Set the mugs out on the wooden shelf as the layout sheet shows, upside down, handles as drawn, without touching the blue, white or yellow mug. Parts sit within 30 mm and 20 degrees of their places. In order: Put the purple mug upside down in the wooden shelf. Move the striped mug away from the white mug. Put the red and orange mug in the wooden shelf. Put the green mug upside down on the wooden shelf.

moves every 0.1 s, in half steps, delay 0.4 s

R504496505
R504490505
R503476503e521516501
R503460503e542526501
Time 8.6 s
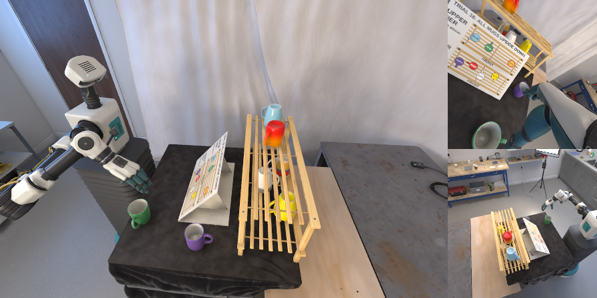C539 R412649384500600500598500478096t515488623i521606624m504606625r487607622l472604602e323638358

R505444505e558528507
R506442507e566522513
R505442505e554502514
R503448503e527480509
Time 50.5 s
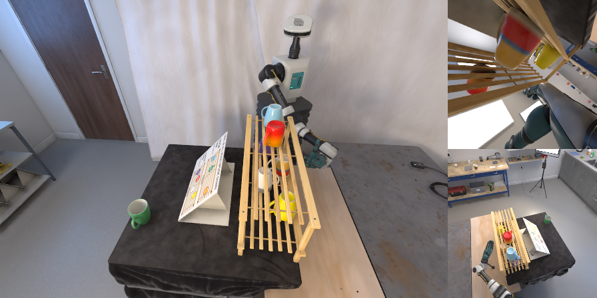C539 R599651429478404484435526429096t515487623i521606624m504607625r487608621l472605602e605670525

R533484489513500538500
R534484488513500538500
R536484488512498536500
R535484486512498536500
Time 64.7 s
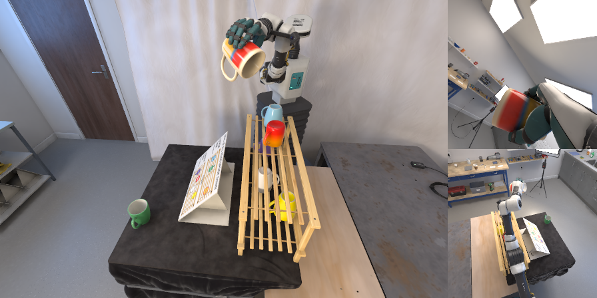C539 R510539402452560436479421442073t515503625i520594627m504588626r487590621l472592608e560583500

R506496504
hold
hold
R499496512
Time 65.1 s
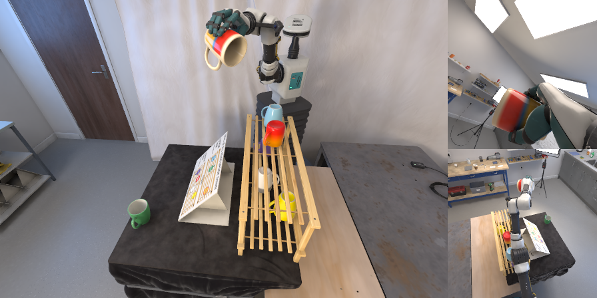C539 R500534407456558432473419448073t515503625i520594627m504588626r487590621l472592608e556582502

R501496511
hold
hold
B499499501
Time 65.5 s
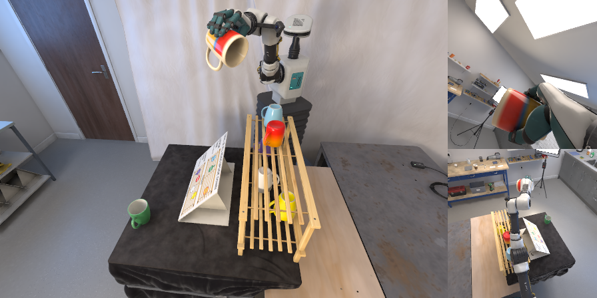C539 R501534407455558432473419448073t515503625i520594627m504588626r487590621l472592608e556582501

B497497506
B494493514
B490489523
B485484531
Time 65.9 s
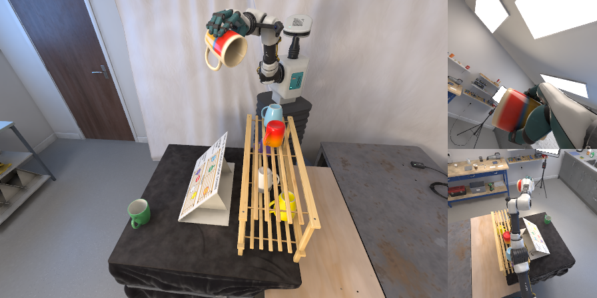C539 R500535407455558432473419448073t515503625i520594627m504588626r487590621l472592608e555583501

B482480538
B480477544
Rt500534497i501490502m501486498 B477474550
B475471555
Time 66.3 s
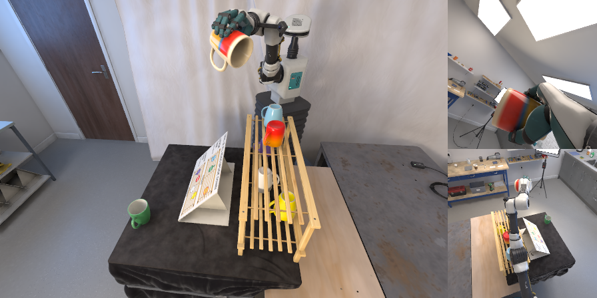C539 R505534404458558430475419447073t515503625i520594627m504588626r487590621l472592608e556583501

B473469560
B472467563
B472467563
B471466565
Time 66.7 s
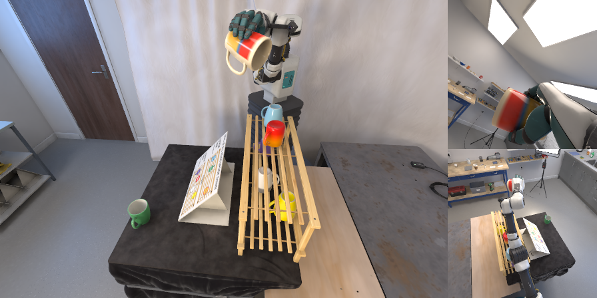C539 R517535397468558425482419444074t515503625i520595627m504588626r487590621l472592608e556583499

B472467564
B472467563
Rt502535497m500487498 B473469559
B475471556
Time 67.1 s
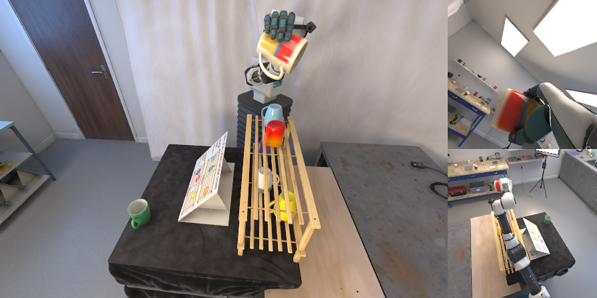C539 R539534389482558421493419442074t514502625i521594627m505588626r487590621l472592608e557582496

B477473551
B479476545
Rt503535497i499489501 B482480538
B486484531
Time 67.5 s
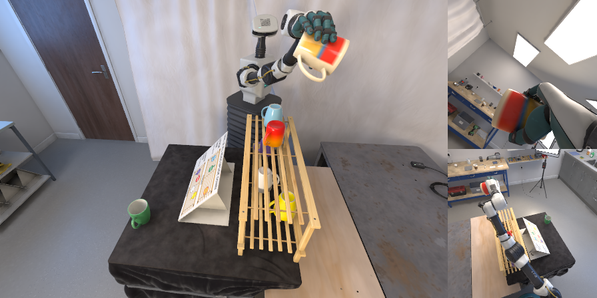C539 R561535385497558419504419442074t514502625i521594627m505588626r487590621l472592608e559582494

B489488524
B493493515
B497497507
hold
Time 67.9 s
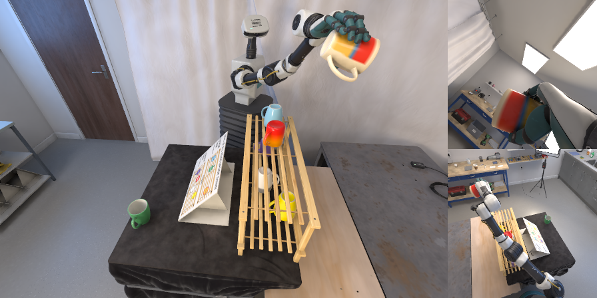C539 R577535385509558419512419443074t514502625i521595627m504587626r487590621l472592608e561583493

hold
hold
hold
hold
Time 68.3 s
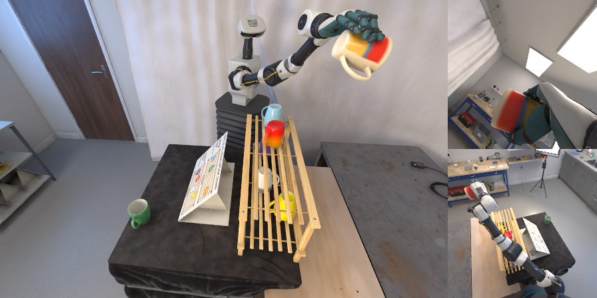C539 R584534386513558420515419444074t515501625i521594627m504587626r487590621l472592608e562583492

hold
hold
hold
R473496481489492507500
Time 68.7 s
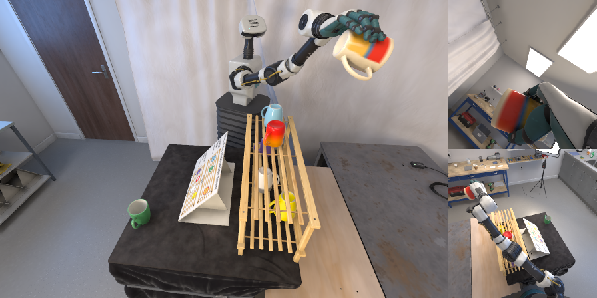C539 R585535386513558420515419444074t515501625i521594627m504587626r487590621l472592608e561583492

R442500452480486517500
R414510439478488524500
R409518444479494527500
R410526453480500529500
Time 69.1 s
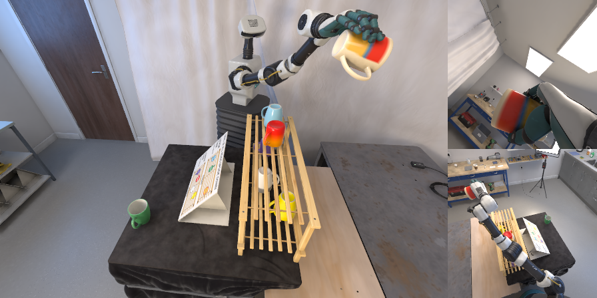C539 R584534386513558420515419444074t515501625i521594627m504587626r487590621l472592608e561583492

R417532459484502531500
R423544465488504532500
R424554468492504531500
R430568469496502532500
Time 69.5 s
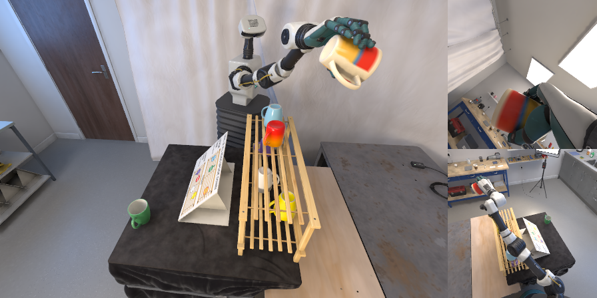C539 R569537373511548413532416457074t515501625i521594627m504586626r487590621l472592608e551584486

R433576473498500533500
R443584480499498535500
R454584487502494534500
R470580497504488535500
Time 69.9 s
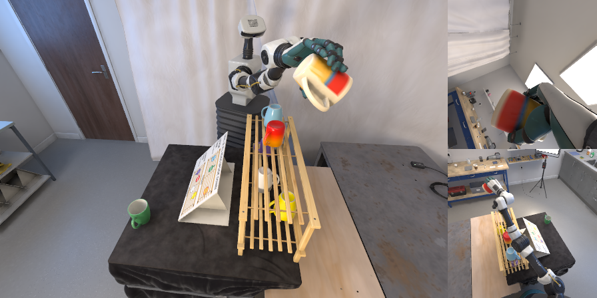C539 R553546364499541409550421464074t516501625i521594627m504586626r487590621l472592608e542589481

R482574503506486535500
R495570509506484533500
R503572511506482533500
R507572513504482533500
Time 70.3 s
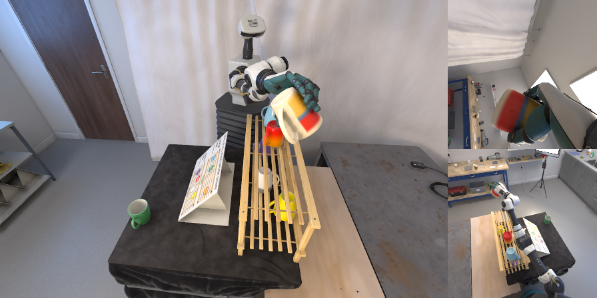C539 R540565357490539409569436465074t516501625i521594627m504586626r487590621l472592608e533601477

R509574511505480531500
R509580511507480532500
R509584511505478531500
R508588513503478530500t499536496i499490501m500489498
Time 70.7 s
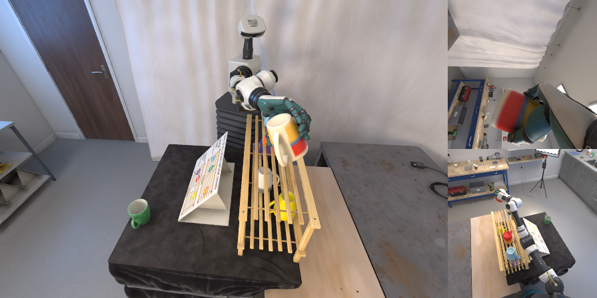C539 R539581357491540409586458473074t516501625i521594627m504586626r487590621l472592608e526610475

R506588514504476528500
R502588513503478524500
R500580515500480519500
R496548513500488513500
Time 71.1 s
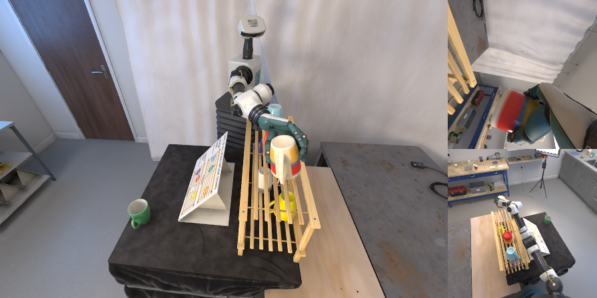C539 R541599357495541409597480485074t516501625i521594627m504586626r487590621l472592608e521617475

R496514511501496504500
R499496510
hold
hold
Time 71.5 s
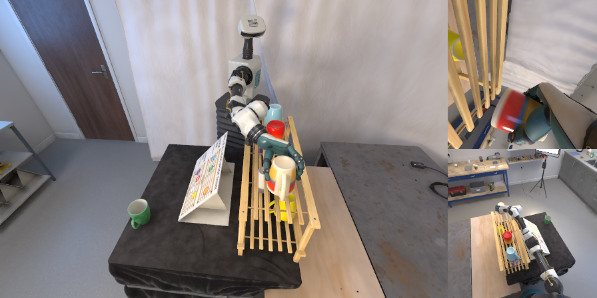C539 R543618358502542409600498501074t515502625i521594627m504587626r487590621l472592608e514623476

hold
R501496509
R503496509
R503496511
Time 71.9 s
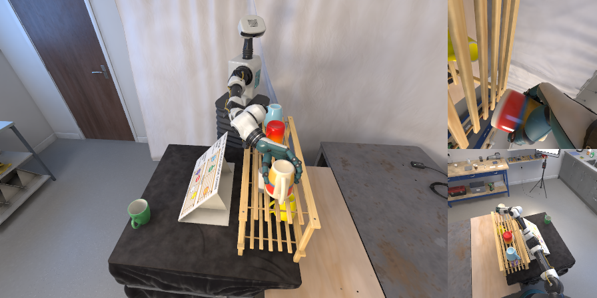C539 R542621359503542409600500503074t515502625i521595627m504587626r487590621l472592608e513624476

hold
hold
R499494508
R499500508
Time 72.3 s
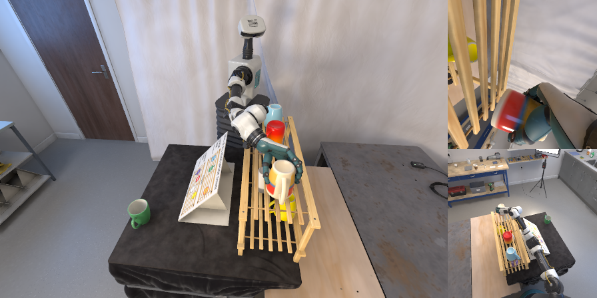C539 R543621359503542410600500503074t515502625i521595627m504587626r487590621l472592608e513624476

R499514508
R495526509
R495530509
R495528509
R499522510
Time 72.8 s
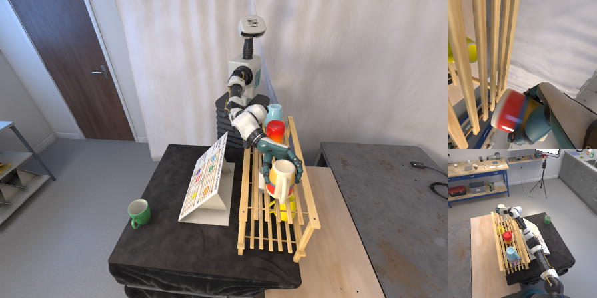C539 R543621359503543410600500503074t515502625i521595627m504587626r487590621l472592608e512625476

R497514510
R499504508
hold
hold
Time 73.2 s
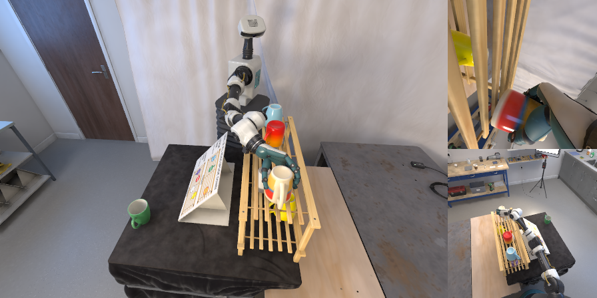C539 R542628359503543410600500503074t515502625i521595627m504587626r487590621l472592608e507628477

R499496508
Rt499523499i500493501m500492499
Rt500505500i500499500m500498500
Rt500499500i500502500m500502500r500502500l500502500
